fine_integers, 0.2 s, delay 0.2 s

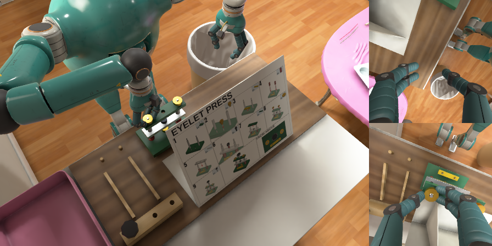R 416 -105 169, 0 0 -100, -40 92 0, 20, tips 0 -19 146, 12 18 147, -12 18 147. L 374 232 214, 0 0 -100, -93 -37 0, 46, tips 0 32 145, 12 -31 146, -12 -31 146. Base. Camera 834 -287 900, -40 31 -86, 60 80 1
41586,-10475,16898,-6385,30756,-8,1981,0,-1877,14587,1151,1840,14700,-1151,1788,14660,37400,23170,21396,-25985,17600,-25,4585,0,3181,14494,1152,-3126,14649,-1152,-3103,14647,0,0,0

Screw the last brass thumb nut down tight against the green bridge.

41427,-10427,16895,8124,30347,11,493,0,-791,14192,1152,1016,14472,-1152,979,14354,37400,23168,21422,-25985,17599,-32,4619,0,3117,14496,1151,-3117,14645,-1151,-3093,14644,0,1,0
